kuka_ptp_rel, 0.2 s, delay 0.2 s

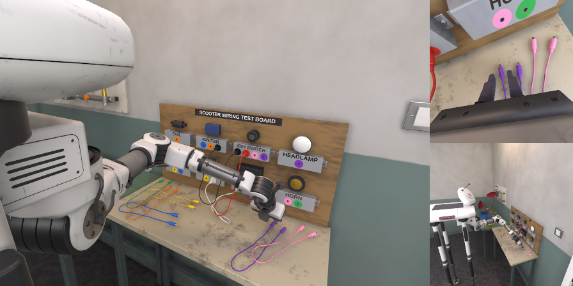R joints -25 92 106 103 -51 -64 -82, 817 -231 47, 57 -9 -81, -17 -99 0, 26. Torso joints 631. Base. Camera 84 -361 563, 84 44 -30, 47 -88 3

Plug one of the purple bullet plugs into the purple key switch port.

PTP_REL {A1 0.46, A2 -1.27, A3 0.56, A4 -1.89, A5 0.18, A6 1.14, A7 1.24}
